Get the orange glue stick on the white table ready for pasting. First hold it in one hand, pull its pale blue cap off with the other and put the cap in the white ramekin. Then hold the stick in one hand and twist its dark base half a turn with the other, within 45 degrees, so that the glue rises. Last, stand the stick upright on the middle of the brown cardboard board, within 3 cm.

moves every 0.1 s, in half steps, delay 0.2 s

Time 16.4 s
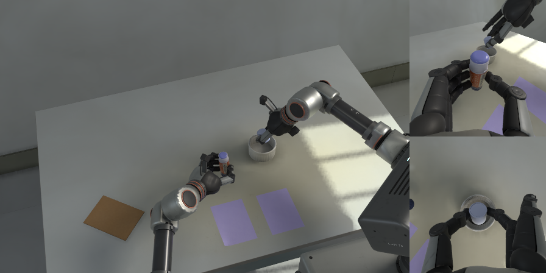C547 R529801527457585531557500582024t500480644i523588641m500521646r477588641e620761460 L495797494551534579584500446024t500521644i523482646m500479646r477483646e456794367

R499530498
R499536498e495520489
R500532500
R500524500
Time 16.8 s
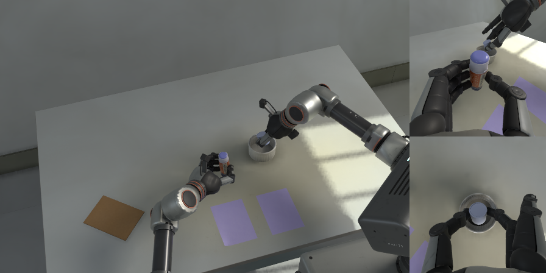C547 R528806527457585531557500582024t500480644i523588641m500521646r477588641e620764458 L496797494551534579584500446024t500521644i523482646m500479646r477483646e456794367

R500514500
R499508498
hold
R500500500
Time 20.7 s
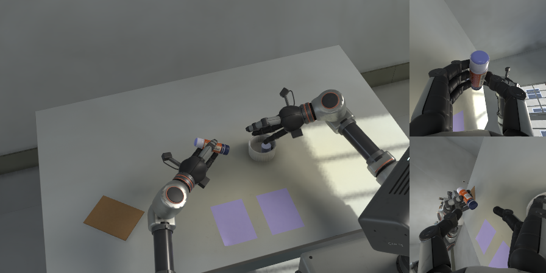C547 R519778510404527494521586546059t500461644i523601631m500537647r477601631e617782444 L486781501546512588533406495024t500521644i523482646m500480646r477483646e462797369

R460498485477502531500 L489480509487490468500
R465500489481502523500 L490484506492494479500
R475498494490502513500 L493488504496496490500
R483498496 L497492502
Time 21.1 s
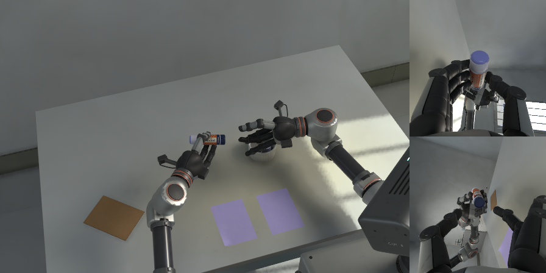C547 R510777507400500493498596527059t500461644i523601631m500537647r477601631e607786437 L483777503541509591507400507024t500521644i523482646m500480646r477483646e461796371

R490500499 L498496501500500500500
hold
hold
hold
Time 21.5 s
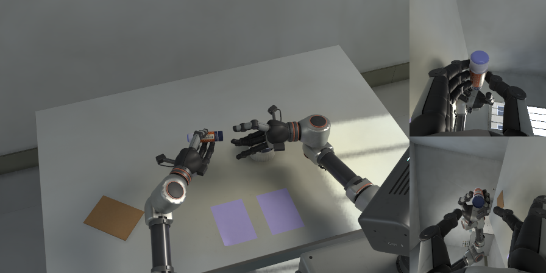C547 R507777506400496494495597525059t500461644i523601631m500537647r477601631e605785437 L482775503540509591504400508024t500521644i523482646m500480646r477483646e461796371

R488498500t500503500i500502498m500497500r500502498
R474498500t500505500m500495500
R467500499 L500500500
R467502499t500505500m500495500
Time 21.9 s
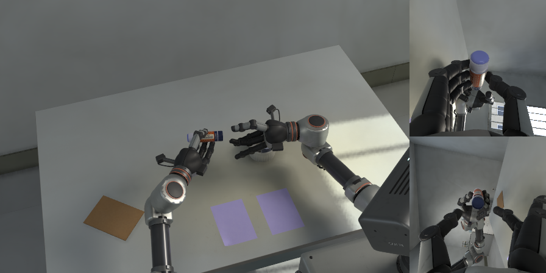C547 R504776506400496494495597525056t500462644i523600631m500536647r477600631e603784437 L482776503540509591504400508024t500521644i523482646m500480646r477483646e461796371

R469500500t500504500m500495500
R474498500t500504500m500495500
R482498497500500500500t500504500m500495500
R490498499t500504500m500495500
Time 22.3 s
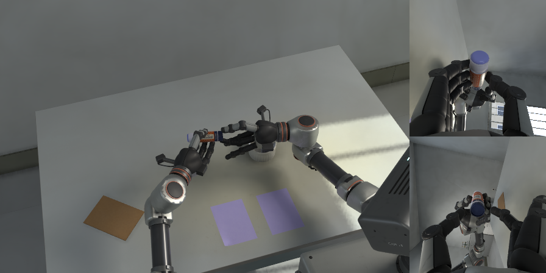C547 R498776506400496494495597525046t500467645i523600632m500530647r477600632e599780438 L482776503540509591504400508024t500521644i523482646m500480646r477483646e461796371

R496500500t500504500m500495500
Rt500504500m500495500
Rt500504500m500495500
Rt500504500m500495500
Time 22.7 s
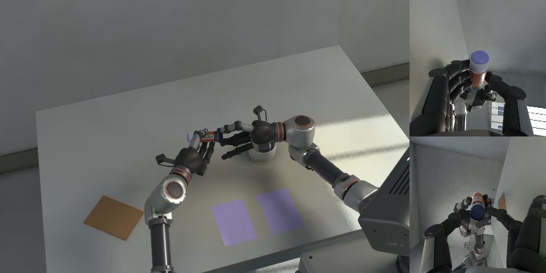C547 R496776506400496494495597525036t500471645i523600632m500525647r477600632e598779439 L482776503540509591504400508024t500521644i523482646m500480646r477483646e461796371

Rt500504500m500495500
Rt500504500m500498500
Rt500504501m500500499
Rt500504500
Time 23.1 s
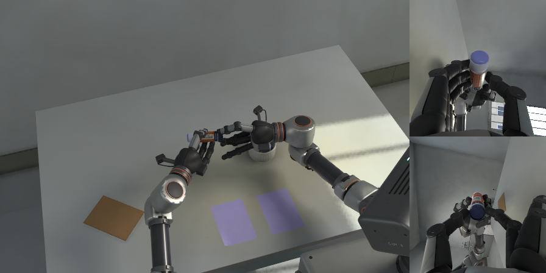C547 R496776506400496494495597525028t500475645i523600632m500521647r477600632e598780438 L482775503540509591504400508024t500521644i523482646m500480646r477483646e461796371

R500500500496500500500t500510497i500501499m500481493r500501499
R500500500478500499500t500521491i500499501m500463482r500499501
R500500500456498497500t500530484i500495504m500452470r500495504
R500498500429496495500i500494505m500455471r500494505e494498499
R500500500408496495500t500531484i500493505m500455471r500493505
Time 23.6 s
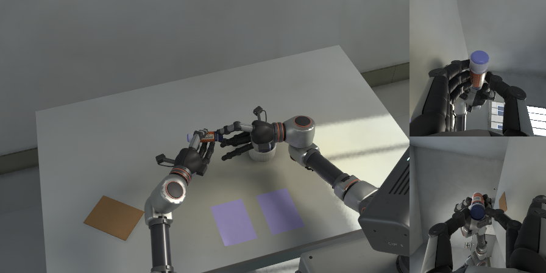C547 R496776506400496494495599513024t500478645i523598633m500519646r477598633e598780439 L482776503541509591504400508024t500521644i523482646m500480646r477483646e461796371

R500500500398496495500t500530485i500494504r500494504
R500500500393496493500r500495503
R500498500393496493500i500495503m500454471r500495503
R500500500393496493500i500494504r500494504
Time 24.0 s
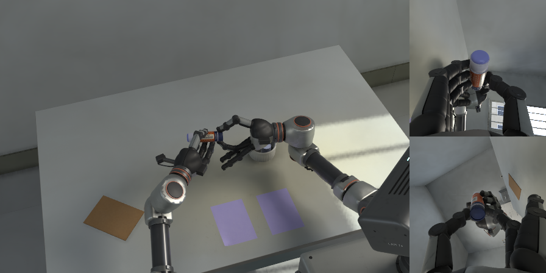C547 R496776506400496494500584446023t500478644i523591639m500519646r477591639e597779438 L482775503541509591504400508024t500521644i523482646m500480646r477483646e461796371

R500500500393496493500i500494504r500494504
R500500500393496493500
R501500502394496495500i500499501r500499501e496500498
R501500502394496495500
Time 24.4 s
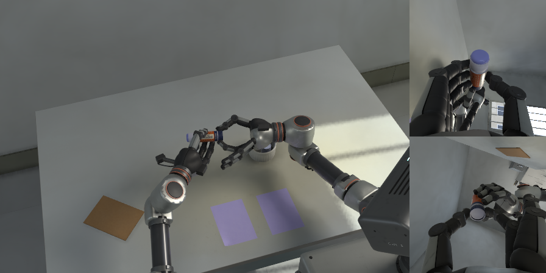C547 R496776506400496494505518402023t500478644i523585642m500519646r477585643e598780439 L482775503540509591504400508024t500521644i523482646m500480646r477483646e461796371

R500500500391496494500i500502499r500502499 Lt500470486m500521491r500514494
R500498500393496493500i500504498r500504497
R500500500398496495500
R500500500407496494500
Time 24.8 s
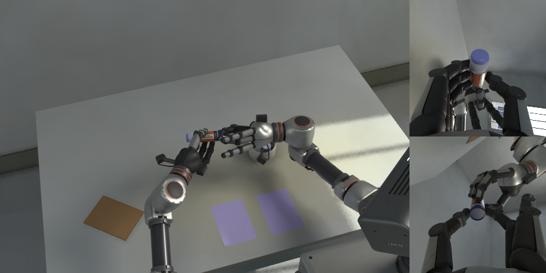C547 R496776506400496494507440420023t500478644i523586642m500519646r477585642e598780439 L482776503540509591504400508024t500521645i523482646m500480646r477483646e461796371

R501500502426496494500
R501500502449498496500
R500500500473500498500
hold
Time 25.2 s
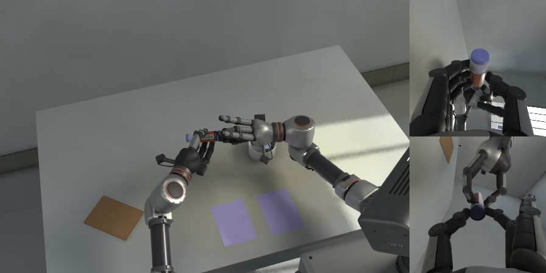C547 R496776506400496494506406466023t500478644i523587642m500519646r477584643e599779439 L482776503540509591504400508024t500521645i523482646m500480646r477483646e461796371

hold
Rt500523490i500502499m500463481r500504498
Rt500508498i500501500m500486496r500501499
Rt500499500m500500501r500499500
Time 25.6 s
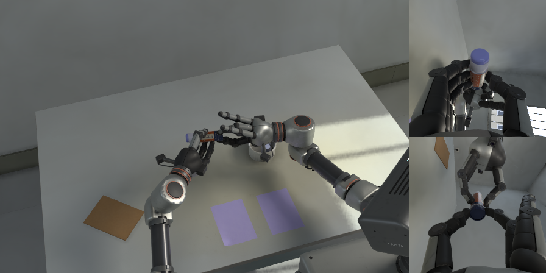C547 R496776506400496494505403478023t500478644i523587641m500519646r477584643e599780439 L482776503540509591504400508024t500521645i523482646m500480646r477484646e461796371

R500500500500500500500t500499500i500499501m500501500r500499501
Rt500498499m500501499r500497502
Rm500501499
Rt500495500i500506496m500505500r500506496
